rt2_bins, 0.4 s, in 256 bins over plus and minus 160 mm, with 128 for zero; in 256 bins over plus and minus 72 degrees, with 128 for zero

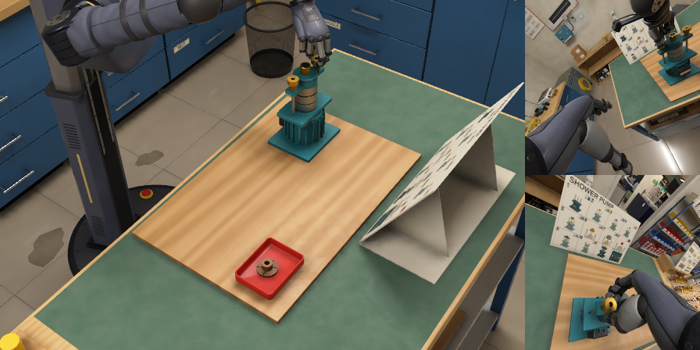R 580 18 236, 0 0 -100, 64 -77 0, 17, tips 9 30 123, 24 62 125, 7 64 125, -10 41 57, -21 41 52. L 392 329 331, 0 0 -100, -99 17 0, 96, tips 15 12 123, 21 -106 124, 4 -106 125, -13 -107 122, -28 -104 102. Base. Camera 908 -1399 1261, -23 68 -70, 96 29 -3

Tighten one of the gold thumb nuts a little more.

0 128 127 127 128 128 98 250 130 125 130 128 130 129 128 129 129 127 129 127 128 129 127 128 128 128 128 128 128 0 128 128 128 128 128 128 128 128 128 128 128 128 128 128 128 128 128 128
